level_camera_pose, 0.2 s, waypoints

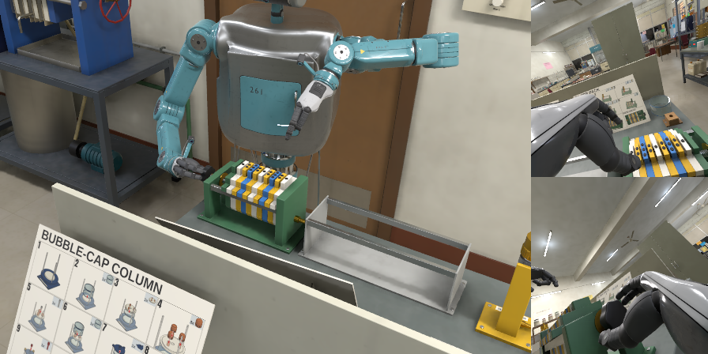R -147 858 1381, 86 0 -51, -45 -50 -75, 60, tips 15 9 125, 22 84 125, 4 85 126. L 83 672 1295, -41 91 -7, 23 17 96, 42, tips 15 -8 124, 15 -85 126, 6 -43 74. Base. Camera 961, 1 53 85, 100 -2 0
R463714595586500449455450425060t500500500i500500500m500500500 L521668574459591493523517596042t500500500i500500500m500500500 B500500500

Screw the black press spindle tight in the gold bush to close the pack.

R463715595586500449455451425047t500510500i499491500m500491500 Lm500500499
